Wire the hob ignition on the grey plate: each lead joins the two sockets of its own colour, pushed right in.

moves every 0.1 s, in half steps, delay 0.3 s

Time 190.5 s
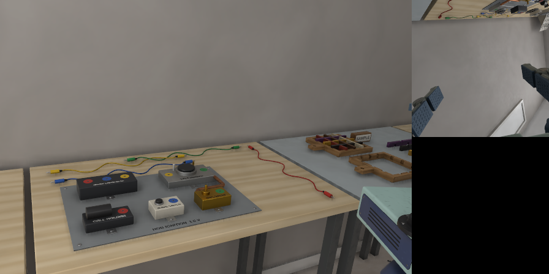C519 R663563521406507532468503405138e706497440

hold
B500501501
B501504503
B503508506
B504512509
B505516511
B506520514
B507523516
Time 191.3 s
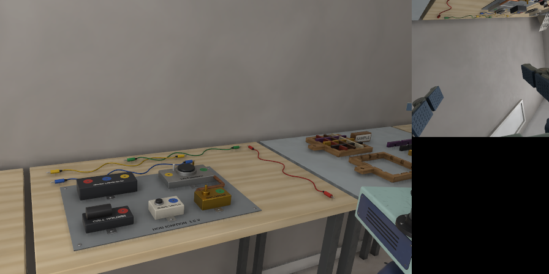C519 R661563521405507532469503405138e704497441

B508526519
B509528521
B510531523
B511533524
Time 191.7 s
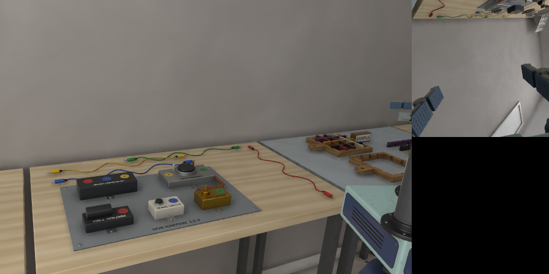C519 R648563524404507528473503404138e695498446

B511536525
B511538527
B511538528
B511538528
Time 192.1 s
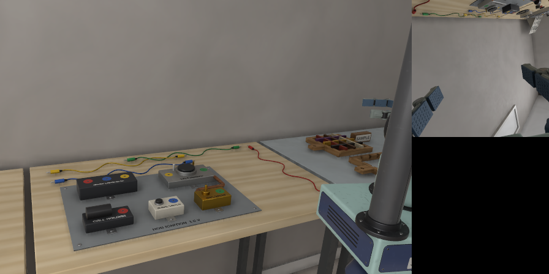C519 R627563528402507521479503402138e679498453

B512538527
B512538527
B511537527
B511536527
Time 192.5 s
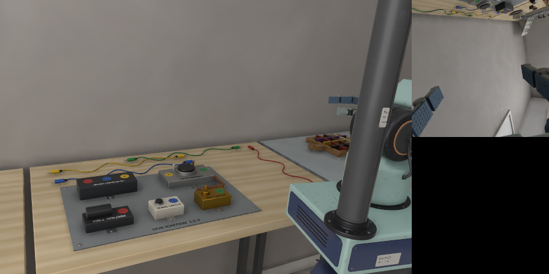C519 R600563530401507513487503401138e659498459

B511535525
B510533523
B509531522
B509528521
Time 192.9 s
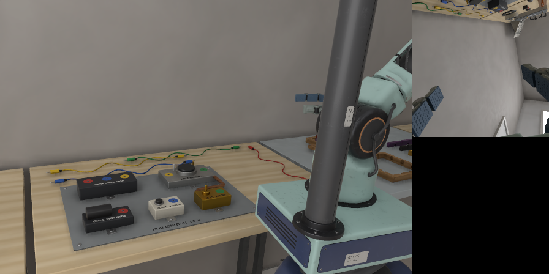C519 R574563530400507505496503400138e638498464

B508525519
B507522516
B506519513
B505515510
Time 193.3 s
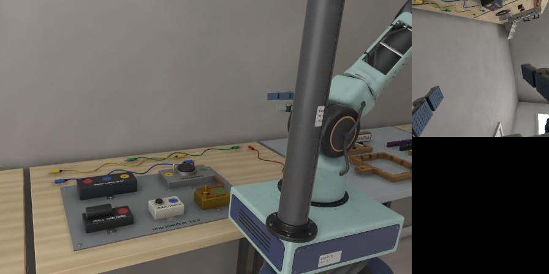C519 R552563528400507498502503400138e620498467

B503511508
B502507506
hold
hold
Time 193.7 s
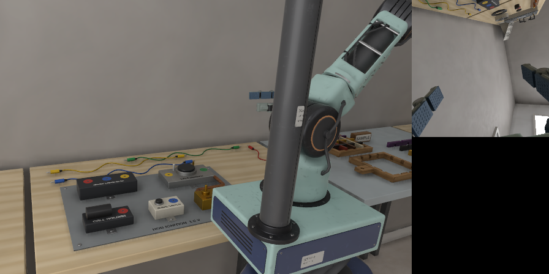C519 R539563527400507494507503400138e610497468

hold
hold
hold
R494508499503496497460
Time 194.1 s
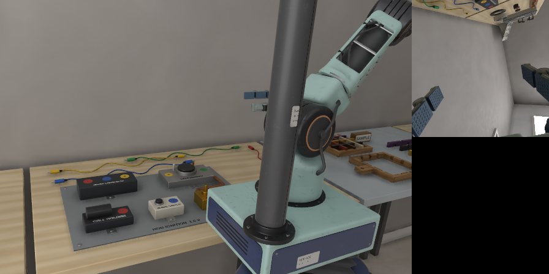C519 R536563526401507493508503400138e607497469

R486520496508490494460
R475536492514480489460
R469548487522470482460
R463558483528460480460
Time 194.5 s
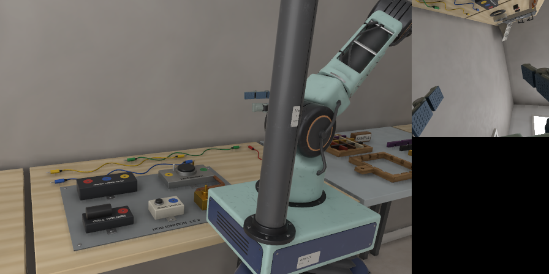C519 R535564526401508492509504400137e607498469

R462560482531454478460
R467558481532452479460
R471552483533450481460
R477544485530448483500
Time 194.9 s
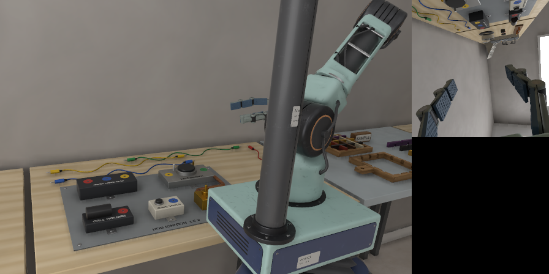C519 R529574523406521473531517406086e603501477

R482536487530448486500
R487528490528446487500e451504532
R489522493528444487500
R492518499527444489500
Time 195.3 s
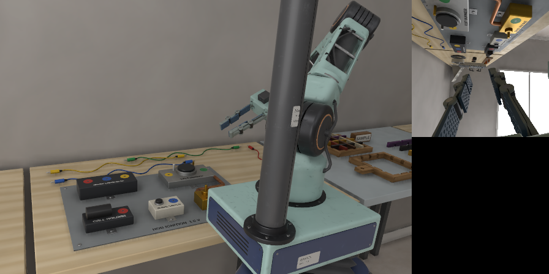C519 R523585519426543448566530431031e592503488

R493512503527444492500
R495504507524442491500
R496498511522440492500
R494496518519440492500
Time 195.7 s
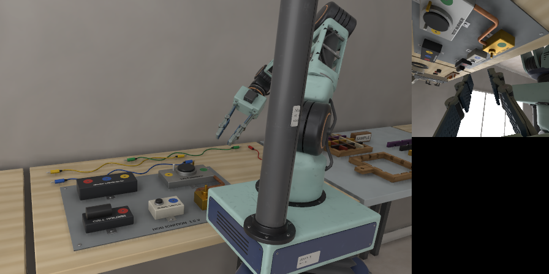C519 R521591518456561434590534472032e580504495

R495492522518440493500
R491490528518438493500e440504512
R489488532517438492500e441506509
R488488536514438492500
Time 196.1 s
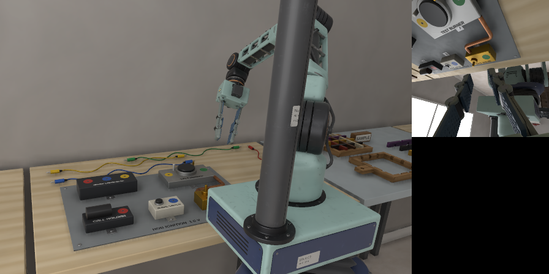C519 R520591521490573433594530519032e566503499

R482490538514438492500
R477494542512438490500
R471498544510438490500
R465506546510438490500
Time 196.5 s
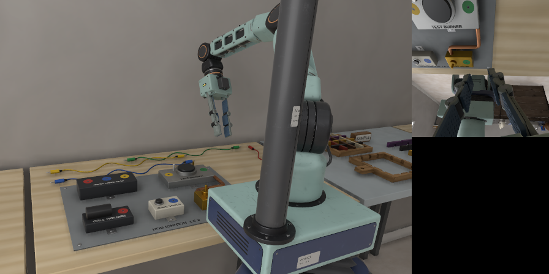C519 R518588528524580446575520563032e553504501

R459514548511436488500
R451524547510438487500e435524499
R444534548509438485500e435532499
R438548544509438485500e432532495
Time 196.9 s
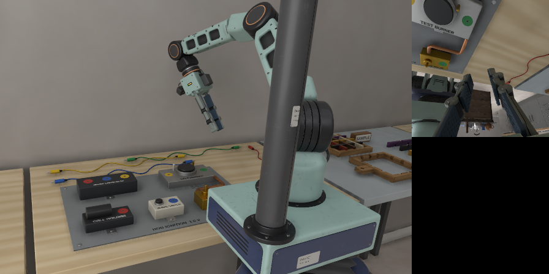C519 R511587538550581470539510592032e538507501

R430558541509438482500e430538492
R426568536509442482500e427548492
R427574530509446482500e433552490
R442562521508460488500
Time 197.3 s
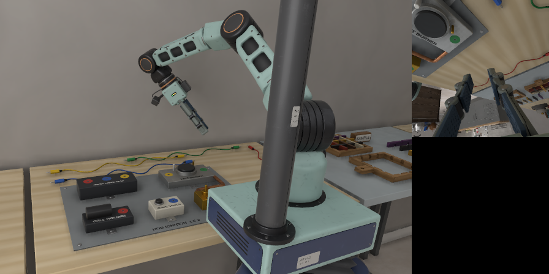C519 R499594548565576502494502600032e523513501

R462546510505474493500
R479530506503486497500
R490518503502492499500
hold
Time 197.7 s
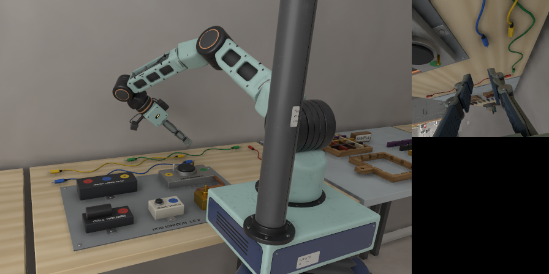C519 R484608555568566532457500590032e508524499

R500502500
hold
hold
R504508505
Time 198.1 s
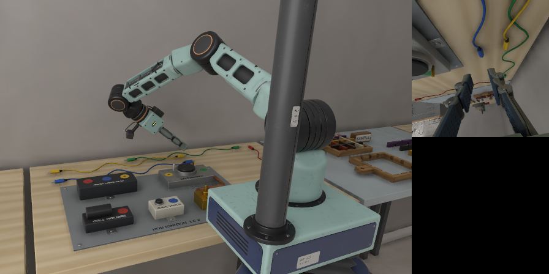C519 R481612556567564538451500587032e505527498

R510518510
R518530519
R523540522500502500500
R519550521
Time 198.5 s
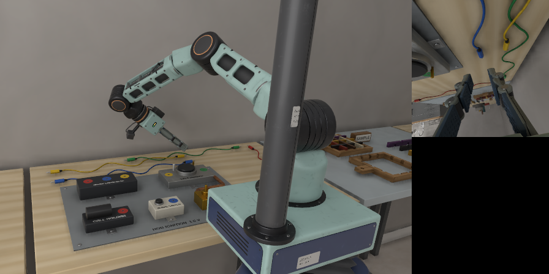C519 R482613556567564538451500587032e505527498

R517552517
R510544510
R505534506
R501522502e502518506
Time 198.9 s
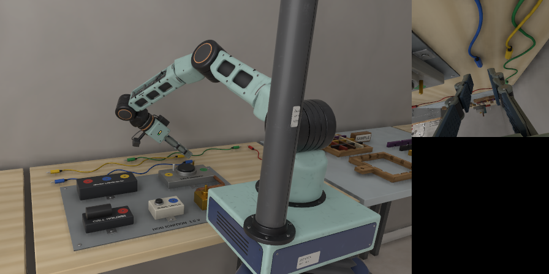C519 R486623561567564537452500588032e506532500

R500516500
R500510500498500501500
hold
hold
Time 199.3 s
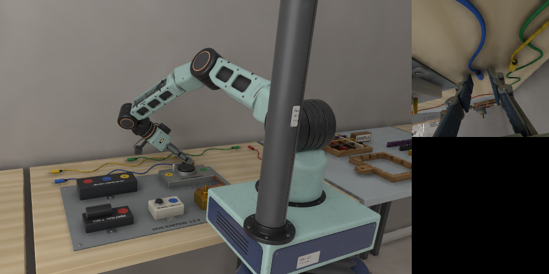C519 R487629562567564537452500588032e505538501

R500510500498500501490
R500510500498500501490
R500510500498500501490
R502508499498500501490
R502508499498500501490
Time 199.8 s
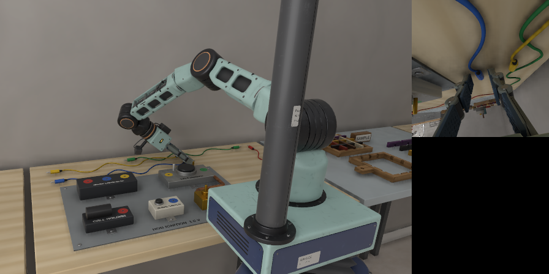C519 R487629562567564537452500588031e505538501

R500508500498500501492
R500508500498500501494
R499508498498500501494
R499508498498500501494
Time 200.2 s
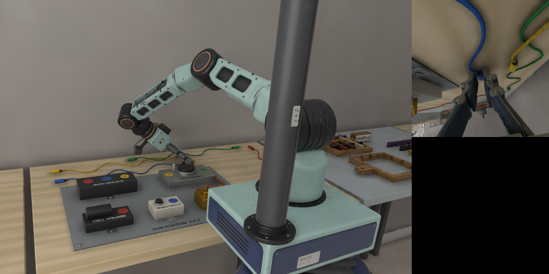C519 R487629562567564537452500588013e506538502

hold
R499504498
R499498498
R500478497501502504500
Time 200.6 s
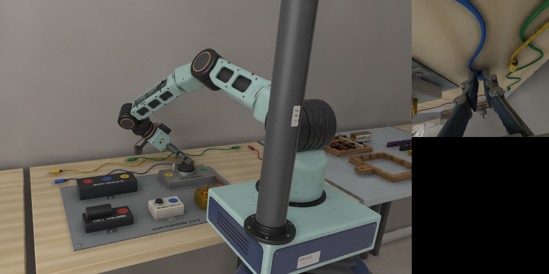C519 R487629562567564537452500588011e506538502

R503446495506508508500
R506418488510518515500
R508402475514528524500e546412494
R513398462521536532500e561400490
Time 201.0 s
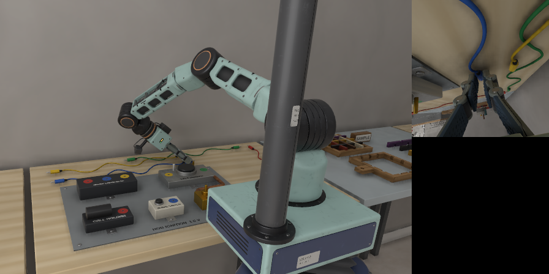C519 R487628562567565537452499588011e506536502

R519402447524542537500
R518418429527548540500
R512438413528552544500
R505456401529554546500
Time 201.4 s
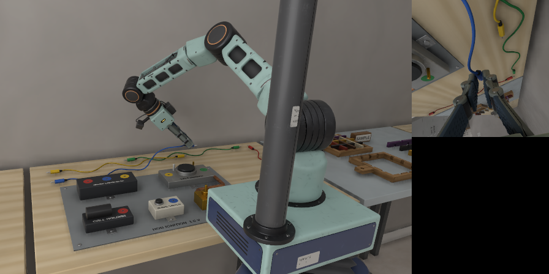C519 R489608557561572533471481594011e516517500

R496470393530554547500e551414433
R486480393530554547500e542422428
R483486396530554547500e529428418
R480490395529554549500e520432410
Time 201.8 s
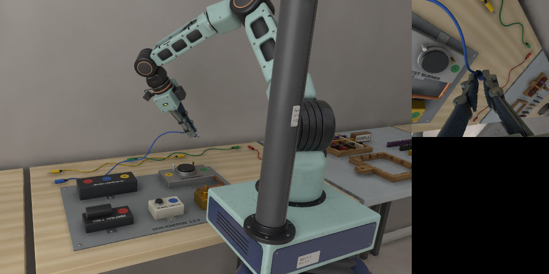C519 R492594539547583531514458589011e530493489

R482494391530554550500e511440402
R481498390530554547500
R482504389529554546500
R485514389528550544500
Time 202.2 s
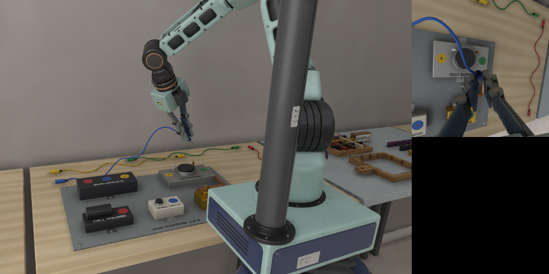C519 R489590516529588538562453563011e537477471

R489524391527546543500
R494538400523542538500
R497558407520540535500e420530525
R498568430517532527500
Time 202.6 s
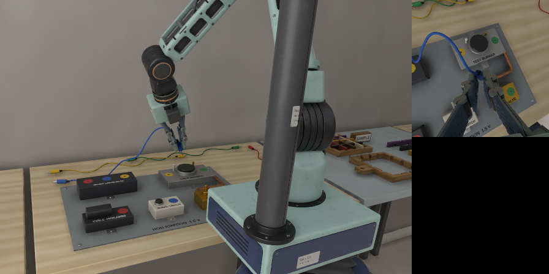C519 R485591492515585551593470523011e535468451

R499568454511524520500
R500552474504514512500
R501530489502506506500
R502514496
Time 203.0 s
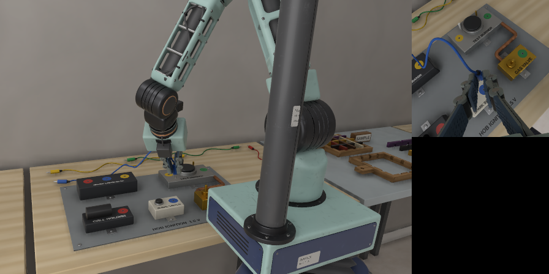C519 R484602473509578562600494493011e519474453

hold
hold
hold
R498504501
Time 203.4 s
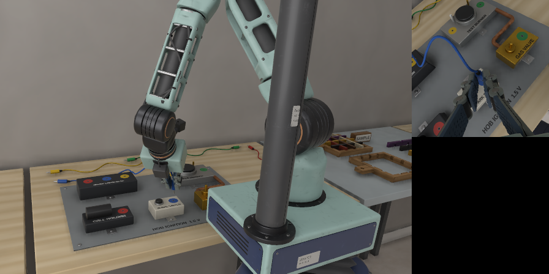C519 R484610469508577563599500487011e508480456

R498508504502500499500
R498512507
R498516504502500499500
R500518503
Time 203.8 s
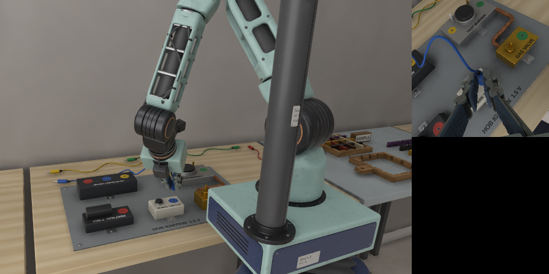C519 R484611469508577563599500487011e508480456

R498518501
R500516500
R503518500
R503520500502500499500e476504470
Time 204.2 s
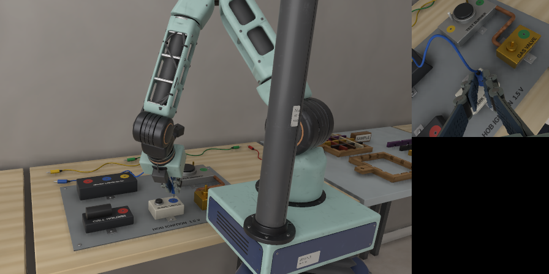C519 R484614470509576564599499486011e504484458

R500520500e477490436
R500514500500500500500e487490452
Re497496484
R501508502496500501500
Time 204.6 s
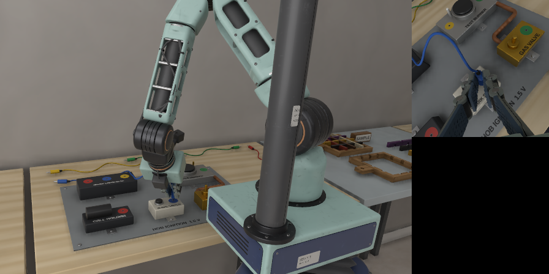C519 R484617470509576565599500487011e500486456

hold
hold
R500512500e492500486
R500516500e487498472
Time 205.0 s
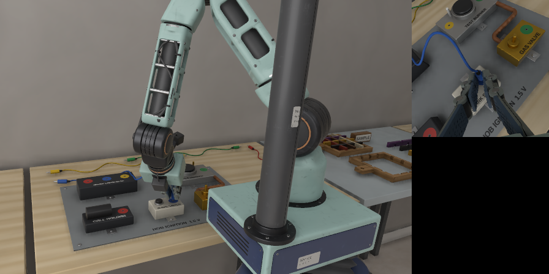C519 R484618470509575565599500487011e499484449

R500518500496500501500e489500473
R499520498e492500478
R499522498e492502481
R499522498e492504483
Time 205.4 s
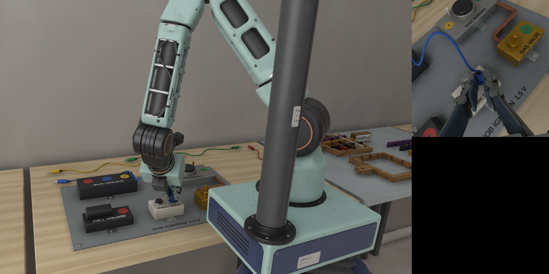C519 R484618470509575566599500486011e498484446

R499524498e492504486
R499526498e490504488
R499526498490500500500e490506488
R499526498e490504488
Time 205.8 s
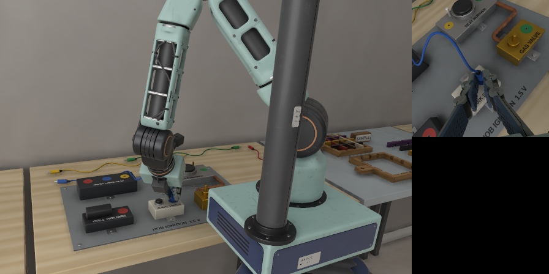C519 R484619470509575566599500486011e497483440

R499526496e489506483
R499528496e489508483
hold
hold
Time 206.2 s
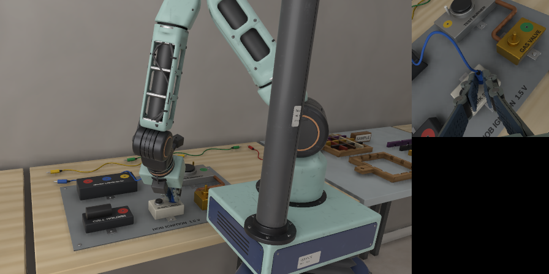C519 R484620470509575565599500486011e496483436

R499518498
R500510500493498501500
R500504500494498499500
R498498501497500500500
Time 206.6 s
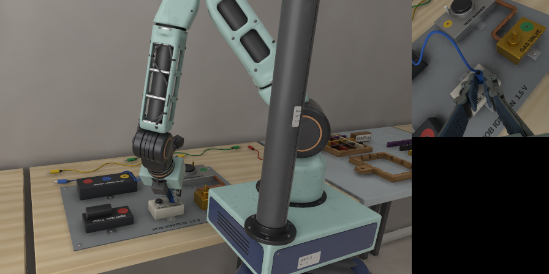C519 R484620470509575566599500486011e496483433

hold
hold
R500498500500500500521
hold
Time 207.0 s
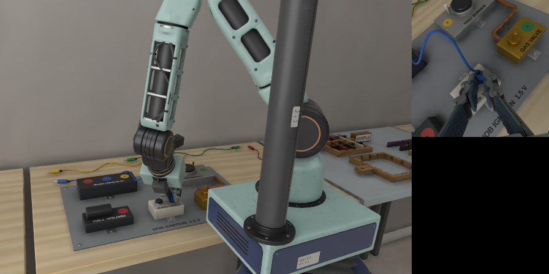C519 R484620470509576564599500487011e497482433

hold
R500500500
hold
hold
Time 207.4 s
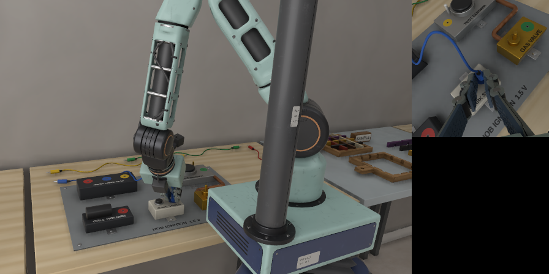C519 R484620470509576564599500487018e497481433

R500500500
R500494497
R499486493
R496464485
R491440479499502498500
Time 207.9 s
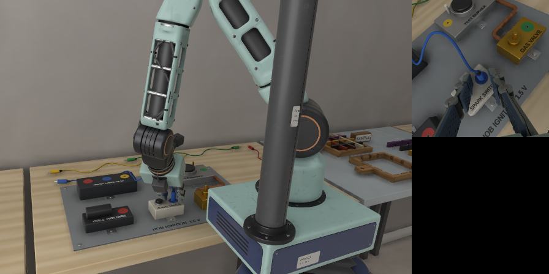C519 R484620470509576564599500487033e498481433

R482418481489508506500
R468408492481514515500
R446414513473518521500
R424432530469520525500
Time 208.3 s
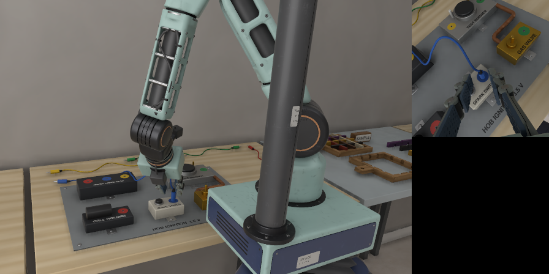C519 R483612467509577564599499486033e505476432

R412454547466524528500
R411472556464526532500
R408484561461526534500
R411494561459526535500
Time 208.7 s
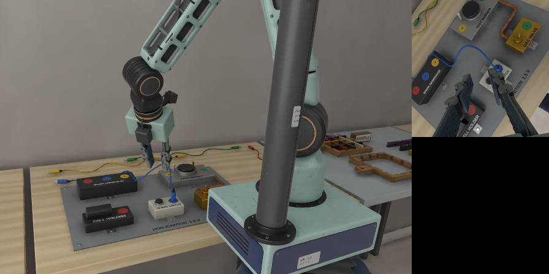C519 R472594469504588547596510473033e527467432

R414502562459528535500
R417504559460528537500
R415508558460528537500
R414514559458528537500
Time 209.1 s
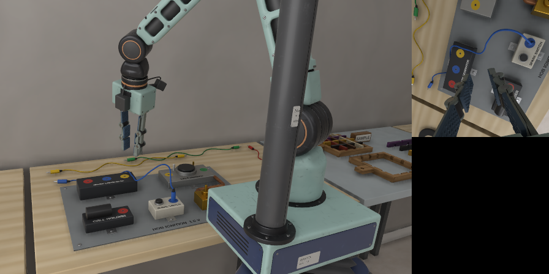C519 R452589481489597520584520450033e525469442

R414522556456528535500
R411528556458528537500
R412538550461526534500
R413552545462526533500
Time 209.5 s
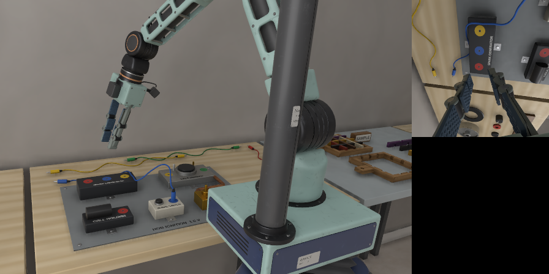C519 R434590494465594495565521427033e522477462

R418570532464524529500
R430580518470520524500
R448578506481514518500
R468566495489508512500
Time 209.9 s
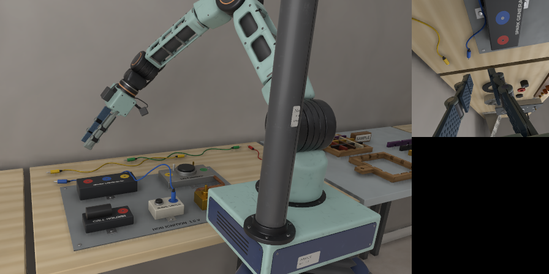C519 R414597506441578478545510411033e520495486

R483544488
R491526492
R497510493
hold
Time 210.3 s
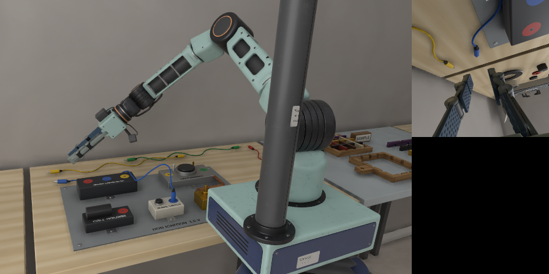C519 R403612510429565474534500406033e518515500

hold
hold
R493510498500506500500
R485522494500514500500
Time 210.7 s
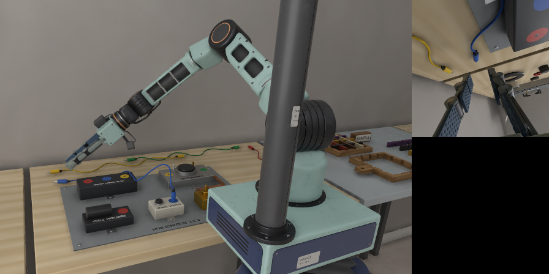C519 R401616509428564474534500406033e517518501

R480538491500524500500
R480548488500530500500
R485550491500522500500
R492544496
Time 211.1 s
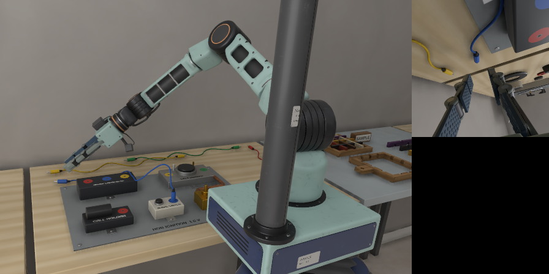C519 R400618508427564477529500404032e517520501

R497530500
R499518498
hold
hold
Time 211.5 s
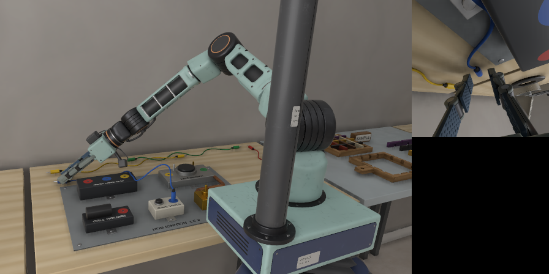C519 R396628507424564489515500401032e517528505

R500510500499500498490
R499510498499500498490
R499512498500500497490
R501510494499498498490
